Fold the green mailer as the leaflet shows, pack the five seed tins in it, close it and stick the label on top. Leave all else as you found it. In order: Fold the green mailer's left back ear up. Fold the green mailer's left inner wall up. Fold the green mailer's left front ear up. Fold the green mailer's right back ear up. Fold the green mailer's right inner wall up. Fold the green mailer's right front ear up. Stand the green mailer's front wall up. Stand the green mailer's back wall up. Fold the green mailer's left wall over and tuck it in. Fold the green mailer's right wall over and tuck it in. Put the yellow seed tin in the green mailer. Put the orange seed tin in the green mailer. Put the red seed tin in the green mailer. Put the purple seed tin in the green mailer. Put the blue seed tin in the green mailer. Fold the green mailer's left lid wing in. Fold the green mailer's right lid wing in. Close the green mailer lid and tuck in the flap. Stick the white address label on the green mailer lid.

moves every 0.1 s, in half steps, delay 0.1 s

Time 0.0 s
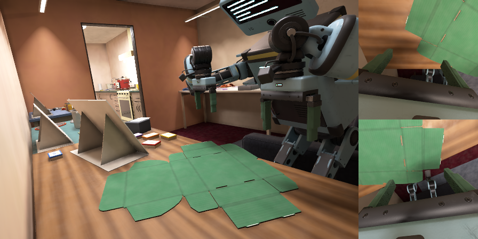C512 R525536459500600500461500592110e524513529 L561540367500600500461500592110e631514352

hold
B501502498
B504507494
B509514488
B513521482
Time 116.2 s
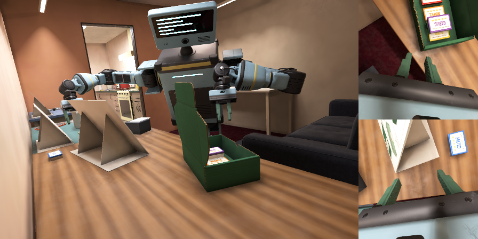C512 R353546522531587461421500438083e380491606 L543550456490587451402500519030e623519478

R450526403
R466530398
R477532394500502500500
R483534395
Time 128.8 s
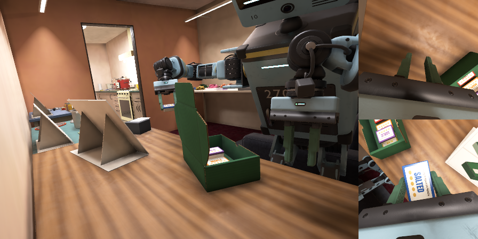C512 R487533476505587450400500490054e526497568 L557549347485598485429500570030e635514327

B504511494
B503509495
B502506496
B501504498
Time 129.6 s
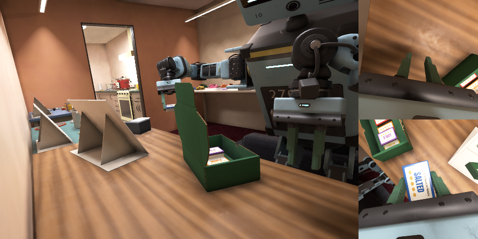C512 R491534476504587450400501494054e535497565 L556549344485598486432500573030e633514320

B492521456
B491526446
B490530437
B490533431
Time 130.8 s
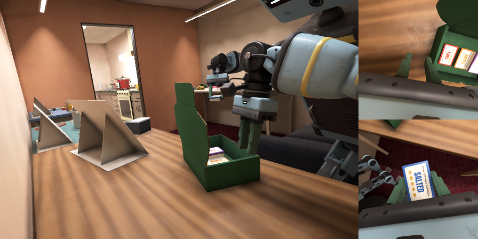C512 R548533518478587455411500545054e627497574 L538549371480598496478500597030e593514312

B498505488
hold
hold
hold
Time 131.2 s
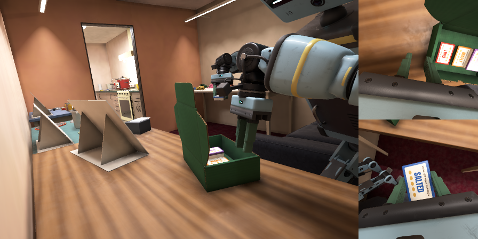C512 R552533520476587456412501548054e636497572 L537549373480598496481500598030e589514313

hold
R494504466500494500500
R486512431500488500500
R482518409500484500500
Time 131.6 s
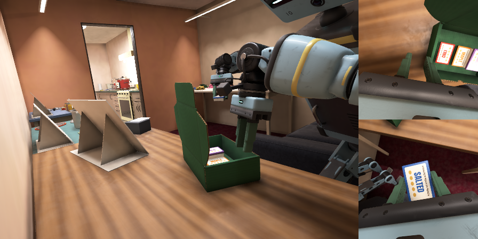C512 R551534515478587455411500545054e634497572 L537549373479598496481500598030e589514313

R480518401500482500500
R480516397500480500500
R480516397500480502500
R480516399498482502500
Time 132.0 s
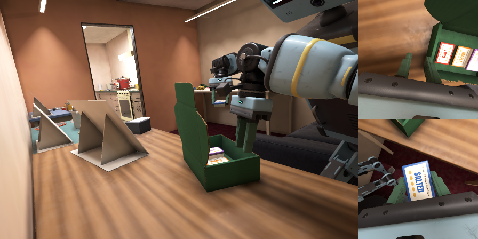C512 R546538493485587453405501532054e615497571 L537549373480598496481500598030e589514313

R480518399498482500500
R480518399500482500500e394506457
R480518397500482500500e397504449
R478516398500482502500
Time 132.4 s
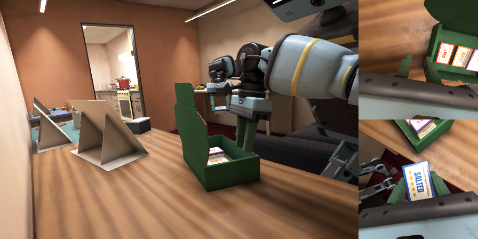C512 R542542471491587451402500519054e592499564 L537549373480598496481500598030e589514313

R480516399500482502500
R480516397498482500500
R480516399498482500500e421508423
R480516399500482500500
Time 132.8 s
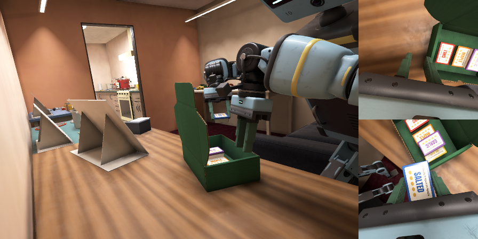C512 R538546448498587450400501505054e571501549 L537549373480598496481500598030e589514313

R478516398500484502500
R480518399500484502500
R480516399498482500500e450510407
R480516399498482500500e456508401
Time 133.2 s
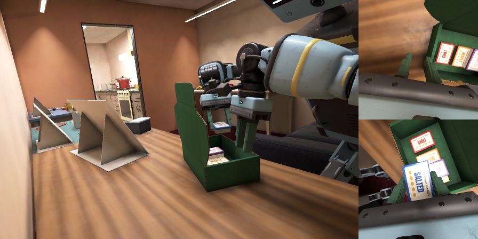C512 R533550423506587451401501490054e553504524 L537549373480598496481500598030e589514313

R478516400500484502500e464510400
R482516407500484502500e472512402
R485512421500486500500e483510421
R491506455
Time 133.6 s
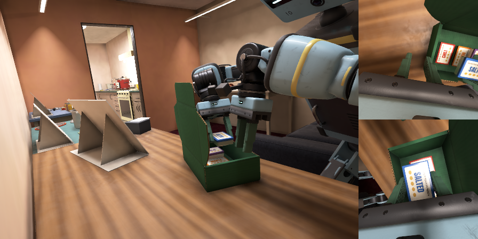C512 R529553403512587452403501478054e547506503 L537550373480598496481500598030e589514313

R495500488
R498500502
hold
hold
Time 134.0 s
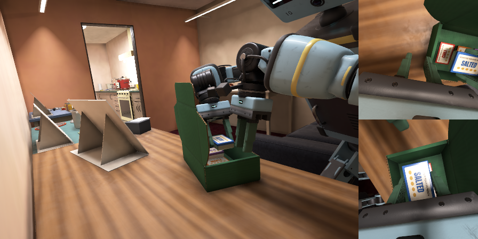C512 R528554401511587452403500477054e546506501 L537549373480598496481500598030e589514313

hold
hold
R498500502
R498500502
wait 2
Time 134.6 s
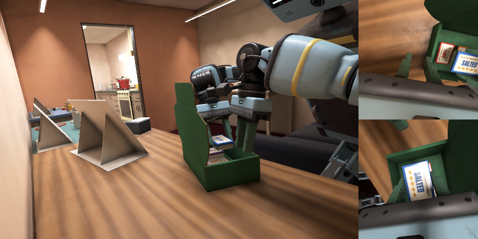C512 R528554401511587452403500477054e547506501 L537549373480598496481500598030e589514312

R500522500
R500546500
R502562500
R502562500
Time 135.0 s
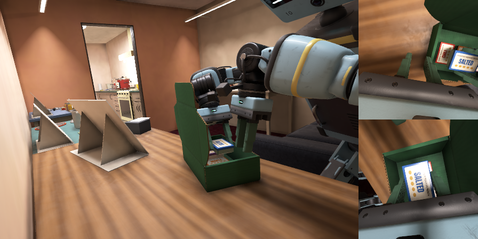C512 R528560401512587452403500477054e547511501 L537549373480598496481500598030e589514312

R500554500
R500538500498500500514e502514498
R500520500500500500511
R500506500500500502500
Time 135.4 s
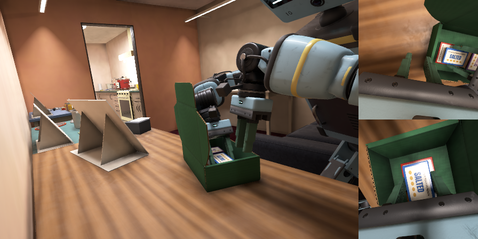C512 R528571401512587451403500477066e548515500 L537549373480598496481500598030e589514313

hold
hold
hold
R500494500e504512500 L500494500e500504504
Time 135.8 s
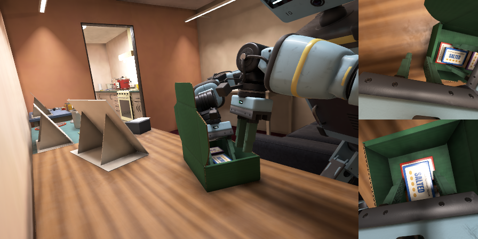C512 R528571401511587451403500477065e548515501 L537549373480598496481500598030e589514313

R498478500e512526499 L500480500e501508510
R498460500e520524495 L500462500500500502500e503502516
R496448500500500502500e523510491 L498448500e505492520
R498446500e523498489 L500444500e505484520
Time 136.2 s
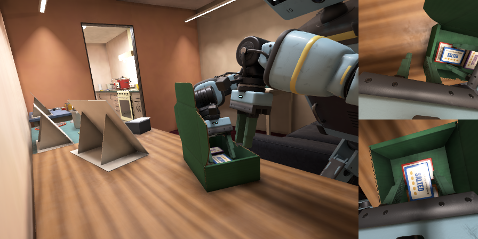C512 R528564401511587451403499477065e551519500 L537543373479598496481500598030e590514315

R500452500e523492489 L500450500e505480518
R500460500e521486487 L500460500e509478517
R500466498e525488486 L500468500e511480517
R502476500e529492484 L502478502e515486519
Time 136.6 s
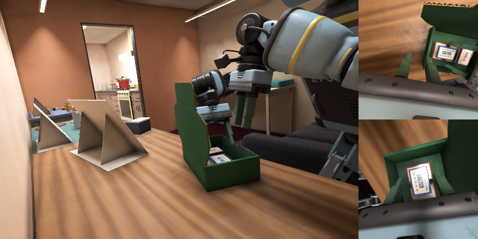C512 R528555401511587451403499477065e555517498 L537533373479598496481500598030e591510318

R504496500500500498500e527504486 L502496500500500498500e515502519
R502508500e517512491 Le507512512
L500506500
hold
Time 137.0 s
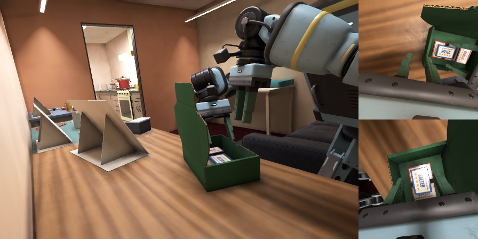C512 R528553401512587451403500477065e560518495 L537532373480598496481500598030e594510322

hold
hold
Le499480490
Le497458478
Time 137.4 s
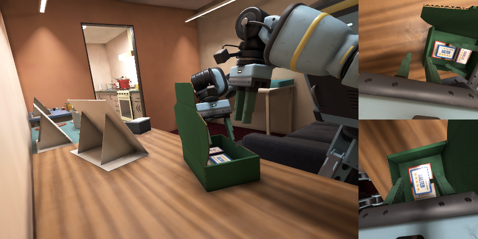C512 R528553401511587451403500477065e560517495 L537531373479598496481500598030e594510322

Le498448472
Le498446474
Le499444478
Le499442482
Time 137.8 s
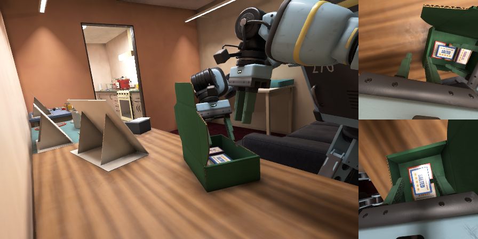C512 R528553401511587451403500477065e560517495 L537532373479598496481500598030e593500317

L500498500e499442484
Le499444488
Le500442492
Le500452496
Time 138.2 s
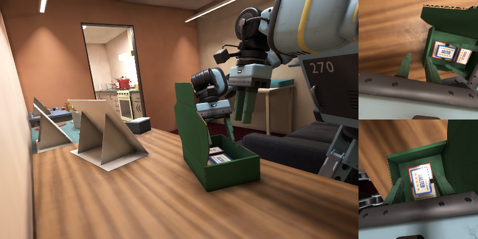C512 R528553401511587451403500477065e560517495 L537532373480598496481500598030e593488313

L498498500
hold
hold
hold
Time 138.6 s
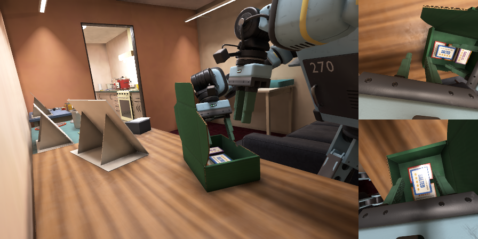C512 R528553401511587451403500477065e560517495 L537531373480598496481500598030e593482313

hold
R488488531502514500496 L495496490500514504507
R474474561504526498492 L489492479500528508514
R467466580506532498500 L490488475501534508500
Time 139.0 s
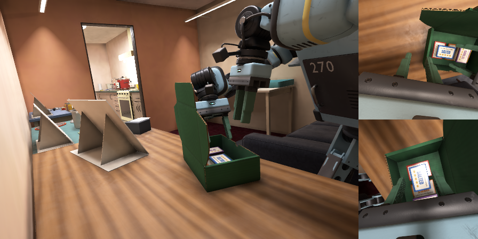C512 R526551406508587452401500484057e560517497 L536531372478597498488499599039e594482312

R465466584506536498495 L489490477501536508506
R463464586506538498500 L487490477501536510500
R462464588506536498500 L487490477501534510500
R462462588504532498500 L487488479501534508500e523494477
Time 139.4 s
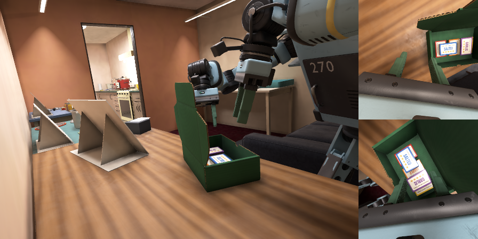C512 R518543424496589455401501511052e561514511 L533528367471596506515499599050e599482306

R464460588504528498500 L489490481504534506500e523494479
R464456588504524498500 L489490481503534508500
R463452586504520498503 L489492481505534508500
R463452586504520498500 L487494487506534506500
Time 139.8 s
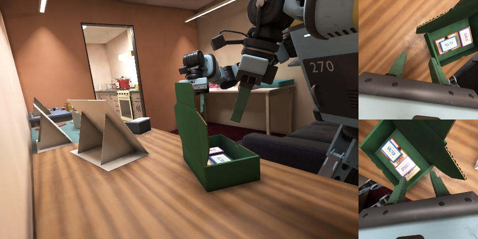C512 R511534443488590459405502531053e563508523 L531526363468594516540498592050e604481302

R461454580504520498495 L480492495504534506500
R451464545502516498500 L463498512502526506500
R444476501502512500500 L444502527502514504500
R450490467502508500500 L440506534
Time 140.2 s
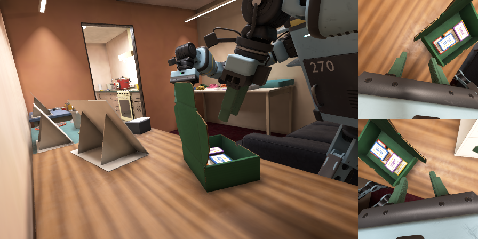C512 R501525456484591462410503543050e563502528 L525525363468592525559498581050e604483302

R465502452 L450506533
R482504467 L473504520
R495500488 L492500507
hold
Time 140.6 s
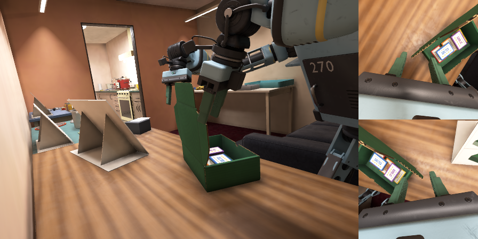C512 R494525449484592463411502545050e558500518 L516527369469592525559498581050e596484310

hold
hold
hold
R495526490e498504496 L492524505e494504506
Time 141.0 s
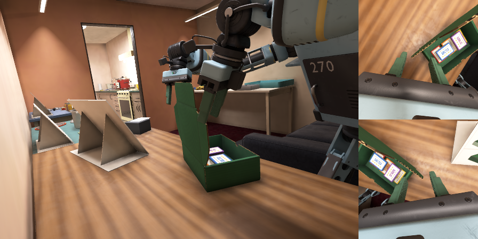C512 R495525449483592463411502545050e558500518 L516526369468591525559498581050e596484310

R489550479 L483548513
R488564473500498498500 L479560517500502498500
R490556475498502498482 L479552515500498498482
R505534484500516500500 L497534516500484500500
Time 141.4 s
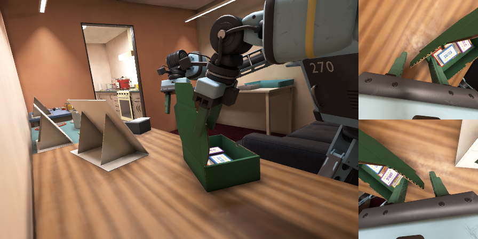C512 R492535445484592463411503545050e558503515 L512536371469592526559497580050e593487313

R520508495502530502481 L515510515500470502480
R524498498500536502500 L523500515500464500500
R522500495500536500495 L519500513498464500494
R518498493498536502500 L515500513500464504500e498492502
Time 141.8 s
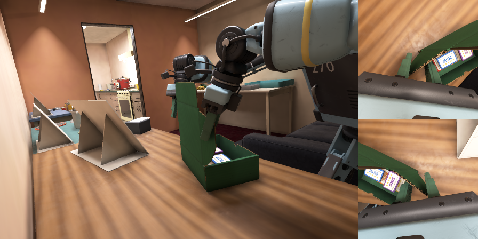C512 R497538444476592468425502566025e560507517 L516539374464592517538498593024e593489313

R518498495496538506494 L513500513500462506494
R520498493496538508500 L515500515500462508500
R520498493498538508493 L513500515499462510493
R519498487498536508500 L511500519499462510500
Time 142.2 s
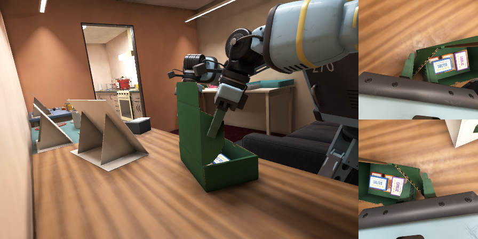C512 R500538442465590473443502582016e562509519 L518539377457590507515499599015e593488314

R517498487498538508494 L509500517500462508495
R517498485498538508500 L509500521498462508500
R513500487499538510497 L507502520497462510496
R511498481499536510500e492506471 L502500524497464510500
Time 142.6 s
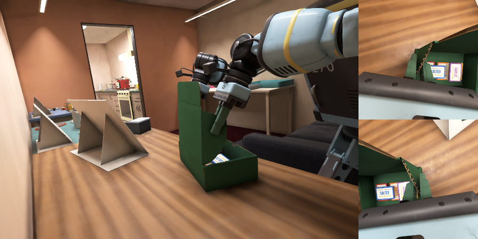C512 R504538439452586484470501596006e562514514 L520539382450586492483499599004e588490321

R507498482500534508500 L501502518496466508500e473500540
R505498486500526506500 L499500516496474504500
R504500492500520504495 L499500510498482504495
R510506497499510512500 L505504508497490512500
